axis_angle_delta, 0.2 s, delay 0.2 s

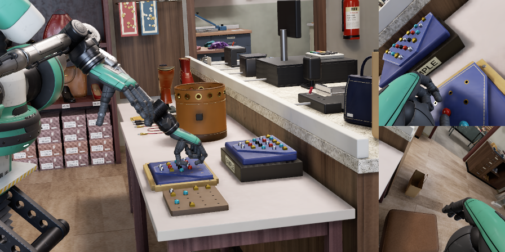R 409 -126 329, 0 0 -100, 100 0 0, 96, tips 15 -12 123, 21 106 124, 4 106 125, -13 107 122, -28 104 102. L 445 525 41, -1 -1 -100, -95 -32 1, 12, tips 18 -28 107, 18 -65 108, 6 -44 70, -10 -41 62, -22 -39 56. Camera 790 -1491 590, -16 97 -20, 99 16 -6

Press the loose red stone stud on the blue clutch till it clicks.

right position: 0.0 0.0 0.0; rotation: -0.05 0.26 -0.97 0.1
left position: 1.1 0.4 -0.8; rotation: -0.36 0.93 0.04 0.1; gripper: 1.1; thumb: 0.0 0.1 0.0; index: 0.0 0.0 0.0; middle: 0.0 0.1 0.3; ring: 0.0 0.0 0.3; little: 0.1 0.0 0.3
